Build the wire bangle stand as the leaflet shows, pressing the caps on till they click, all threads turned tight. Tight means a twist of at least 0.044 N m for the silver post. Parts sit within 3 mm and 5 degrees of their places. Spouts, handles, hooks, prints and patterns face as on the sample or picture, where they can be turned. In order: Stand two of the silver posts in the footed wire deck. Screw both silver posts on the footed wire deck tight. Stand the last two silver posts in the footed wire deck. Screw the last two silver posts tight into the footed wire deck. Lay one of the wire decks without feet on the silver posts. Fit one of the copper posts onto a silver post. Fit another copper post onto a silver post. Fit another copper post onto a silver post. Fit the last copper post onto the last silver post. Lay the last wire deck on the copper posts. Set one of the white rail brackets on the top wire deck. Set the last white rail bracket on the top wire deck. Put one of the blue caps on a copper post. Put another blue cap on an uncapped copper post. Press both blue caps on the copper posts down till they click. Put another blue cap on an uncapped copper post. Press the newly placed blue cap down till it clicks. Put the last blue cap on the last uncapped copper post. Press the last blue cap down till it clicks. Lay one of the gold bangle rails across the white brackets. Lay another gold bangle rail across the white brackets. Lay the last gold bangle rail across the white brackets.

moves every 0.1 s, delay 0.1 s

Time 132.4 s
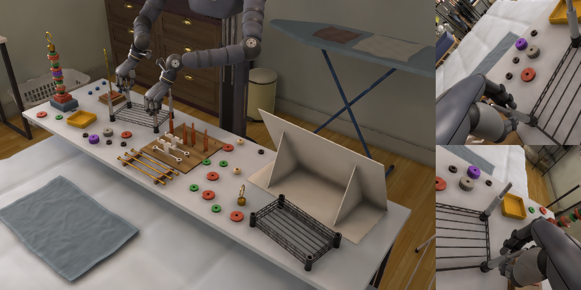C534 R397714685501600499410500456008t515536623i523558625m505559624r490540563l479539556e408673776 L435713631501600499588500547007t516464623i524441624m505442624r490460563l479461557e534653658

R500499499501536501500t503523491i499488496m501490496r500500497l500501498 L500499500501539500500t503472487i497515494l501500498
R500499500501534501500t503520492i499489496m501491496l500500498e521499470 L500499499500537500500t502475489i497514495m500514494r500500497l500500498
R500500500500533500500t502517494i499491497m500492497r500500497l500501498 L500500500500537500500t501478491i497512495m499512494r500500497l500500498
R500500499500534500500t502513496i498493498m499494498r500501497l500501498 L500500500501537500500t501483494i497509497m498510496l500500498
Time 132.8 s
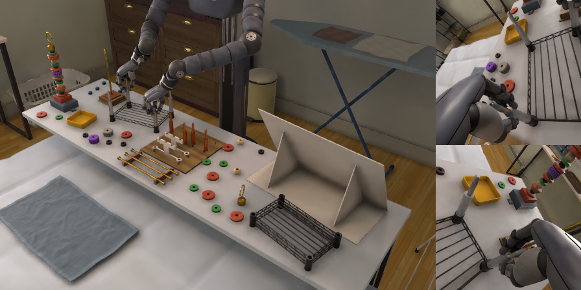C534 R397714685500600499400500506008t515536623i524558625m506559624r490540560l479540554e418673764 L435713631500600499600500493008t516464623i525441625m507441625r490460560l479460554e531647655

R500500499501532500500t501508498i499496499m500497499l500501498 L500500500501535500500t500489497i497506498m499507497r500499497l500499498
R500500499501528500500t501506498i499497499m500498499l500501498 L500499500500531500500t500492498i498505499m499505498l500499498
R500500500500520500500t501503499i499498499m500499499r499501499 L500499500500521500500t500493498i499504499
R501500500500509500500t501502499r499502500l500501500 L500500500500510500500t500494498m500504499r499499499l500499499
